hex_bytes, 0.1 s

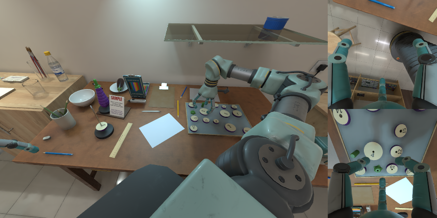R 228 469 518, 0 100 0, -57 -1 -82, 66, tips 0 -41 147, 36 21 146, -36 21 146. L -451 337 127, 0 100 0, 75 0 66, 142, tips 0 82 147, 71 -41 147, -71 -41 147. Base. Head -41 43. Camera 548, 0 69 73, 100 0 0

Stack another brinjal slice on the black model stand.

8077C7862800800800883800800800800800800800800800800800800800800800000800800800800800800800800800800800800800800
